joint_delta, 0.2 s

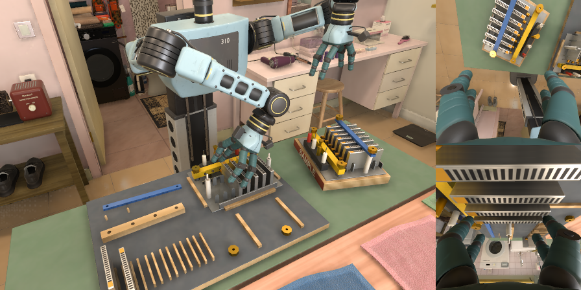R joints 111 12 -125 94 -78 97 -103, 436 -162 99, -7 -61 -79, 99 -10 -1, 109, tips 18 -63 130, 19 62 131, -19 51 133, -19 -51 133. L joints 116 60 -88 110 -69 108 -36, 407 247 291, 0 0 -100, 0 -100 0, 112, tips 19 66 131, 19 -66 131, -19 -66 131, -19 66 131. Torso joints 728. Base. Camera 964 -510 607, -71 43 -56, 53 85 -3

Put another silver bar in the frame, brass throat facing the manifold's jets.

R514507507506507511494503t500496500i500504500m500512499r500488499 L500500500500500500500500
